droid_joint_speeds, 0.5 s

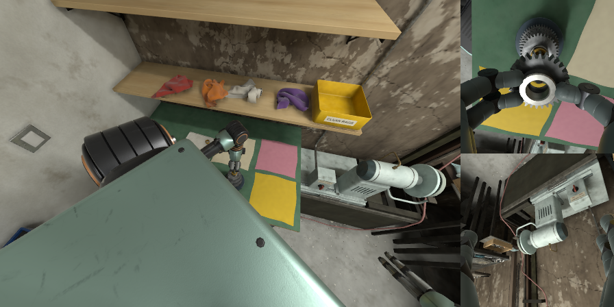R joints -27 76 141 32 -62 -31, 418 -328 1162, 57 1 -82, 0 100 1, 126, tips 0 -75 146, 12 74 147, -12 74 147. L joints -9 22 116 24 -106 -125, 359 315 1015, -2 -1 -100, 71 70 -2, 28, tips 0 25 129, 12 -20 130, -12 -20 131. Torso joints 942. Base. Head 49 57. Camera 98 52 1689, 36 40 -84, 75 -66 0

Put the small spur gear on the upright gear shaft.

[0.00, 0.01, 0.00, 0.00, 0.01, 0.01, 0.00, 0.000, 0.000, 0.000, 0.000, 0.000, 0.000, 0.000, 0.000, 0.000, -0.02, -0.06, -0.14, -0.07, 0.13, -0.08, 0.89, 0.000, 0.000, 0.000, 0.000, 0.000, 0.000, 0.000, 0.000, 0.000, 0.000, 0.000, 0.000, 0.000, 0.00, 0.00]
